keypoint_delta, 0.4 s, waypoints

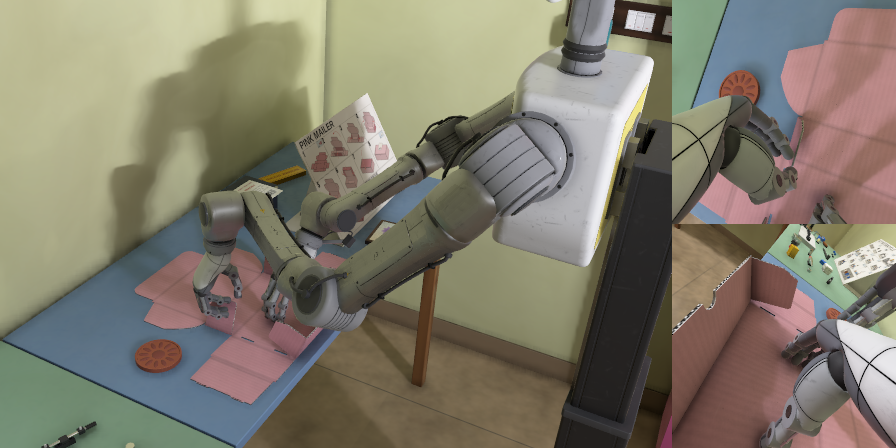R -61 1034 1379, -2 100 0, -62 -1 -79, 95, tips 9 -5 134, 25 107 136, 7 105 134, -11 108 131. L -192 965 1313, 49 84 22, 78 -54 32, 16, tips 17 -37 131, 23 -61 131, 6 -77 134, -11 -79 131. Base. Camera 1051, 2 51 86, 100 -3 0

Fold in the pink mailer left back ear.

R499516499506495502511505510t500501500i499500500m499502502r500500500 L511519521492510485494503496t498508503i501489505m500505501r500506500 B500500500
